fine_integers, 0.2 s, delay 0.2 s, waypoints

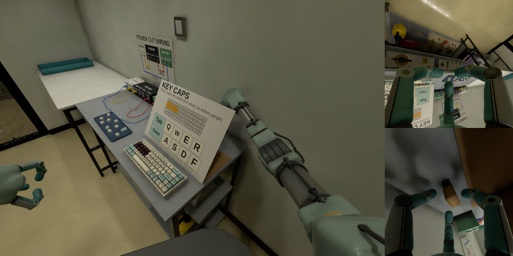R 717 -285 46, 40 26 -88, 37 83 42, 56, tips 0 -36 147, 31 18 147, -31 18 146. L 482 328 135, 54 -4 -84, 7 100 -1, 25, tips 0 21 133, 18 -10 133, -17 -10 133. Base. Camera 109 -24 536, 77 -22 -60, -28 -96 0
71653,-28483,4559,6560,26812,5123,5584,0,-3590,14662,3130,1820,14652,-3086,1785,14632,48180,32844,13508,846,25622,-368,2486,0,2065,13251,1763,-1028,13255,-1744,-1024,13260,0,0,0

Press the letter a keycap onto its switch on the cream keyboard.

66692,-31201,9559,6408,26863,5036,5568,0,-3603,14659,3111,1798,14652,-3098,1810,14625,48151,32892,13525,848,25618,-358,2496,0,2030,13298,1787,-1065,13283,-1763,-1058,13289,-9,40,10
